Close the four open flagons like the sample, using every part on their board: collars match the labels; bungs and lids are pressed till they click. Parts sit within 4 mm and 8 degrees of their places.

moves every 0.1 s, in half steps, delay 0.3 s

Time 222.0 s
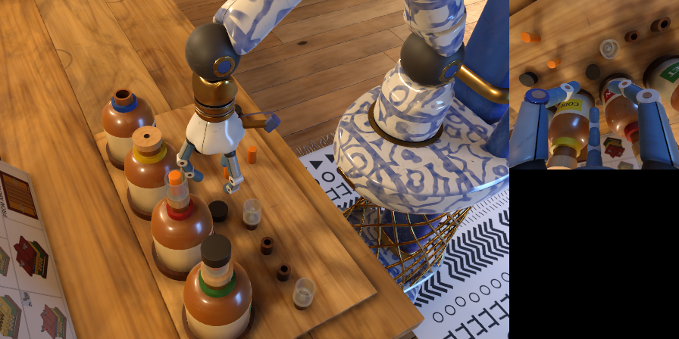C550 R489660374500600500461500408049t500467647i528517647m473516646e553549407

R502544501
R504518502
R504506502500500500500
hold
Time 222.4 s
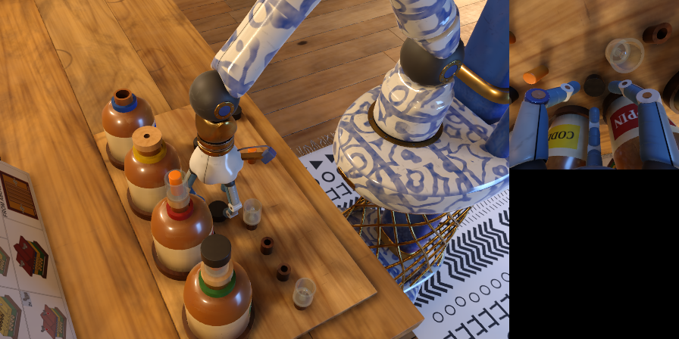C550 R489676375500600500461500408049t500467647i528517647m473516646e545554403

hold
R502512501t500505500i495497500m503498501
R504522502
R504526502t500505500i495497500m504497500
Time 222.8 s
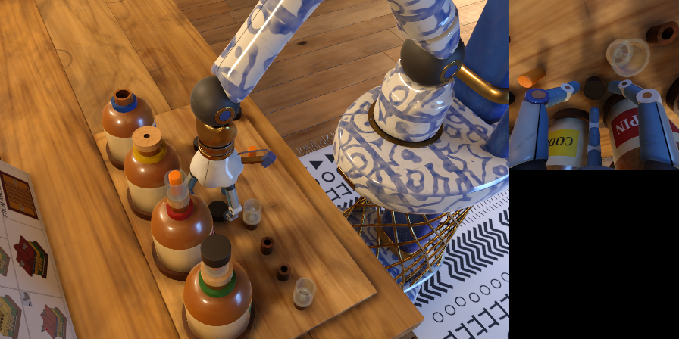C550 R489676374500600500461500408049t500467647i528517647m473516646e545555403

R504522502t500505500i495497500m505497500
R502514501t500505500i495497500m505497500
Rt500501500i499499500m501499500
Rt500505498i493496497m507496497
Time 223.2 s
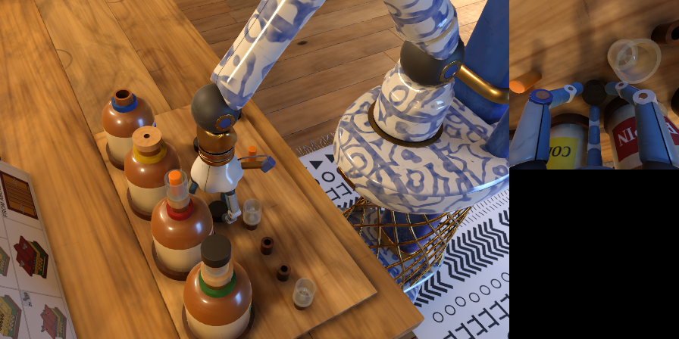C550 R489680375500600500461500408038t500473647i523514647m476514647e543557402

Rt500510495i487492493m513493493
Rt500514494i482490491m517490492
Ri483490492
R504500502m515491493
hold
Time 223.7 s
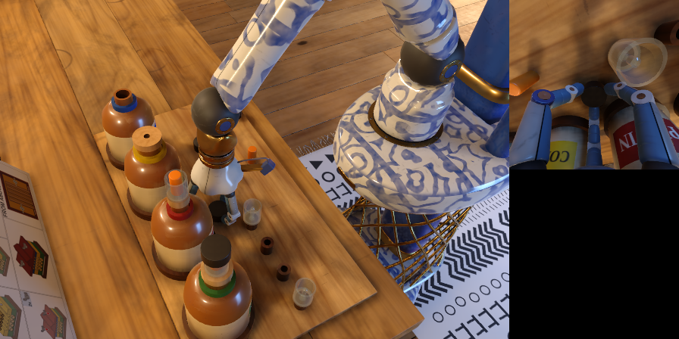C550 R489681374500600500461500408034t500475646i522512646m478513646e542557402

R502496501
R502480501
R504456502
R504426502
R502402501499498502500
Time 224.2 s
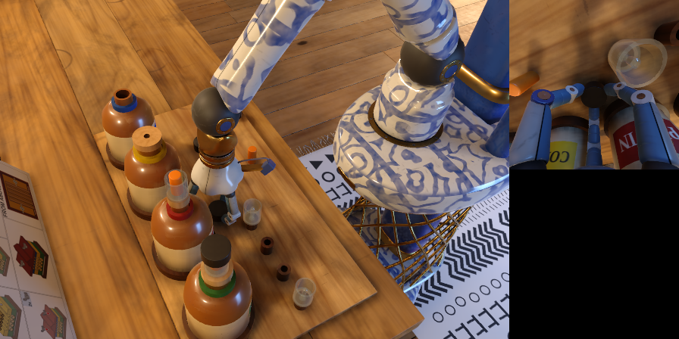C550 R489680374500600500461500408034t500475646i521512646m478512646e543556402

R500388500498494504500
R499384497498492506500
R497386492498492506500
R493386486498492506500
